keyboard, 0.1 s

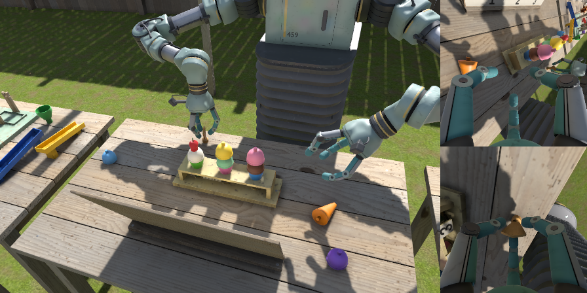R -113 685 860, -1 99 -14, 55 12 83, 32, tips 0 -24 146, 21 12 146, -21 12 146. L 207 572 573, -71 70 10, -69 -71 10, 63, tips 0 39 146, 34 -20 147, -34 -20 147. Base. Camera 732, -5 66 75, 100 8 0

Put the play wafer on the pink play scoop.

R> z5 L> x1
